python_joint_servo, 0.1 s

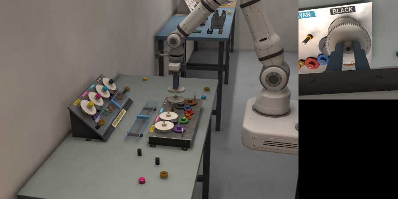R joints 5 18 120 -1 42 -6, 493 -37 133, 0 -1 -100, 3 -100 1, 18. Torso joints 503. Base. Camera 105 1619 823, 28 -87 -41, -96 -29 -3
arm.servo_j([0.081, 0.306, 2.094, -0.014, 0.739, -0.097])
arm.gripper.move(0.018)
torso.move(0.503)
base.move(0.000, 0.000, 0.000)

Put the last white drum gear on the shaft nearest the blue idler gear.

arm.servo_j([-0.038, 0.308, 2.103, -0.002, 0.732, 0.017])
arm.gripper.move(0.000)
